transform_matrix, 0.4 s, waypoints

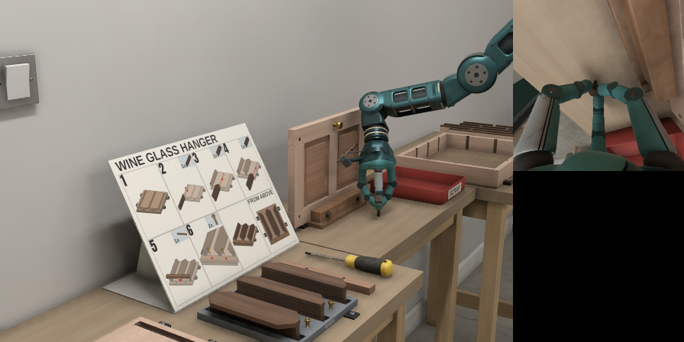R 98 442 36, -2 -5 -100, 100 5 -2, 8, tips 0 -20 152, 6 3 149, -9 5 151. Base. Camera -1587 497 574, 95 14 -26, 15 -99 -1
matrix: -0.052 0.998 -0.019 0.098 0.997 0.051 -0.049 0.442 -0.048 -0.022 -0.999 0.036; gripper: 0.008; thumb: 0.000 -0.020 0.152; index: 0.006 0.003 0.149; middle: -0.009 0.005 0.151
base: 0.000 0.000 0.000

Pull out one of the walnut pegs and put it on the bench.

matrix: -0.052 0.998 -0.018 0.098 0.997 0.051 -0.050 0.440 -0.048 -0.021 -0.999 0.035; gripper: 0.010; thumb: 0.000 -0.021 0.152; index: 0.007 0.004 0.149; middle: -0.010 0.006 0.151
